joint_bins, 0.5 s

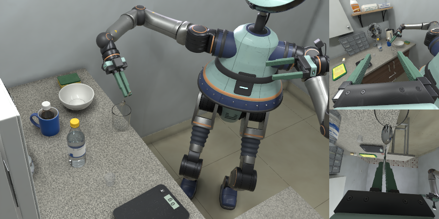R joints 90 114 -87 103 -38 62 113, 366 -445 213, 61 59 -53, -70 71 -1, 7. L joints 56 24 -1 136 -85 87 8, 314 55 409, 23 -95 -22, -97 -22 -7, 80. Torso joints 274. Camera 1458 -169 1135, -75 -9 -66, -20 97 10

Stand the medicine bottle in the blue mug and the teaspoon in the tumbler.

128 130 127 129 130 125 130 15 128 128 128 128 128 128 128 255 128
